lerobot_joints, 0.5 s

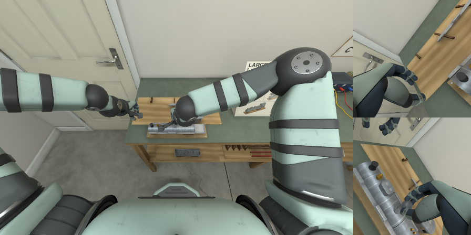R joints 122 9 67 120 63 18 8, 440 8 965, 0 1 -100, 98 21 0, 14, tips 13 24 104, 20 50 105, 5 52 105, -8 36 47. L joints 146 32 30 130 40 14 -8, 467 203 984, -1 0 -100, -100 -1 1, 30, tips 12 -18 105, 20 -61 105, 5 -60 105, -8 -34 55. Torso joints 731. Base. Head 0 55. Camera 126 2 1453, 57 0 -82, 0 -100 0
{"right_j1.pos": 122.1, "right_j2.pos": 8.5, "right_j3.pos": 66.6, "right_j4.pos": 120.2, "right_j5.pos": 63.3, "right_j6.pos": 18.3, "right_j7.pos": 8.4, "right_grip.pos": 17, "right_thumb_x.pos": 13.0, "right_thumb_y.pos": 24.2, "right_thumb_z.pos": 104.2, "right_index_x.pos": 20.3, "right_index_y.pos": 50.1, "right_index_z.pos": 105.5, "right_middle_x.pos": 5.2, "right_middle_y.pos": 51.5, "right_middle_z.pos": 105.3, "right_ring_x.pos": -8.2, "right_ring_y.pos": 35.7, "right_ring_z.pos": 47.2, "left_j1.pos": 146.4, "left_j2.pos": 32.0, "left_j3.pos": 29.5, "left_j4.pos": 129.9, "left_j5.pos": 40.3, "left_j6.pos": 14.4, "left_j7.pos": -8.0, "left_grip.pos": 37, "left_thumb_x.pos": 12.3, "left_thumb_y.pos": -17.9, "left_thumb_z.pos": 104.8, "left_index_x.pos": 20.2, "left_index_y.pos": -61.0, "left_index_z.pos": 105.4, "left_middle_x.pos": 5.1, "left_middle_y.pos": -60.3, "left_middle_z.pos": 105.0, "left_ring_x.pos": -8.5, "left_ring_y.pos": -33.6, "left_ring_z.pos": 55.2, "t1.pos": 731.0, "forward.pos": 0.0, "left.pos": 0.0, "turn_left.pos": 0.0, "pan.pos": 0.0, "tilt.pos": 55.1}

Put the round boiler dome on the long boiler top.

{"right_j1.pos": 120.0, "right_j2.pos": 7.7, "right_j3.pos": 66.6, "right_j4.pos": 120.3, "right_j5.pos": 63.9, "right_j6.pos": 20.3, "right_j7.pos": 9.3, "right_grip.pos": 0, "right_thumb_x.pos": 14.0, "right_thumb_y.pos": 35.3, "right_thumb_z.pos": 101.2, "right_index_x.pos": 19.2, "right_index_y.pos": 44.2, "right_index_z.pos": 103.1, "right_middle_x.pos": 4.7, "right_middle_y.pos": 46.0, "right_middle_z.pos": 103.2, "right_ring_x.pos": -8.2, "right_ring_y.pos": 35.3, "right_ring_z.pos": 47.2, "left_j1.pos": 146.2, "left_j2.pos": 32.0, "left_j3.pos": 29.4, "left_j4.pos": 129.9, "left_j5.pos": 40.1, "left_j6.pos": 14.8, "left_j7.pos": -8.0, "left_grip.pos": 38, "left_thumb_x.pos": 12.2, "left_thumb_y.pos": -18.0, "left_thumb_z.pos": 104.8, "left_index_x.pos": 20.2, "left_index_y.pos": -61.0, "left_index_z.pos": 105.4, "left_middle_x.pos": 5.1, "left_middle_y.pos": -60.7, "left_middle_z.pos": 105.5, "left_ring_x.pos": -8.4, "left_ring_y.pos": -33.6, "left_ring_z.pos": 55.3, "t1.pos": 732.5, "forward.pos": 0.0, "left.pos": 0.0, "turn_left.pos": 0.0, "pan.pos": -0.1, "tilt.pos": 55.1}
